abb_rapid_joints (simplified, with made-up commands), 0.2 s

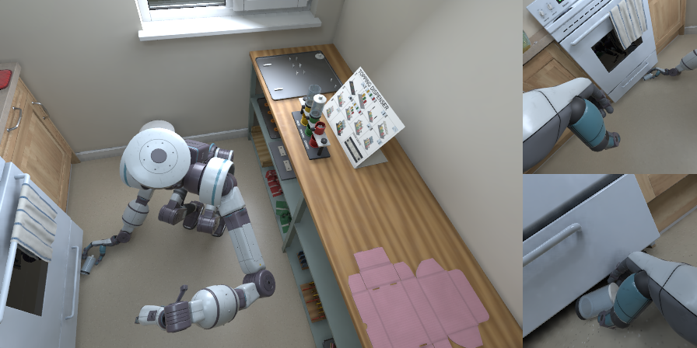R joints 22 13 13 73 77 34 30, 491 -604 35, 90 -17 -39, -15 -99 9, 68, tips 22 14 153, 30 102 155, 6 102 155. L joints 103 37 -29 109 87 -98 -20, 755 133 697, -1 0 -100, -22 98 0, 46, tips 22 -25 153, 30 -91 155, 6 -91 154. Torso joints 27. Base. Camera 861 486 2012, -56 -8 -83, -24 97 7
T_ROB_R: MoveAbsJ [21.8,13.2,12.5,72.9,77.4,34.5,29.8], v10, fine, tool0;
T_ROB_R: g_MoveTo 67.5;
T_ROB_R: Set_thumb [21.6,14.4,153.2];
T_ROB_R: Set_index [29.7,102.5,154.7];
T_ROB_R: Set_middle [6.0,102.1,154.5];
T_ROB_L: MoveAbsJ [103.2,37.0,-29.1,109.3,87.4,-98.3,-19.9], v10, fine, tool0;
T_ROB_L: g_MoveTo 46.5;
T_ROB_L: Set_thumb [21.6,-24.5,153.1];
T_ROB_L: Set_index [29.9,-91.4,154.9];
T_ROB_L: Set_middle [6.1,-91.3,154.0];
Set_torso [26.9];
Set_base [0.0,0.0,0.0];

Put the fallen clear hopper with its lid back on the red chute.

T_ROB_R: MoveAbsJ [21.8,13.2,12.5,72.9,77.4,34.4,29.8], v10, fine, tool0;
T_ROB_R: g_MoveTo 63.5;
T_ROB_R: Set_thumb [21.6,17.4,153.2];
T_ROB_R: Set_index [29.7,99.0,154.7];
T_ROB_R: Set_middle [6.0,98.7,154.5];
T_ROB_L: g_MoveTo 46.0;
T_ROB_L: Set_thumb [21.4,-24.6,153.1];
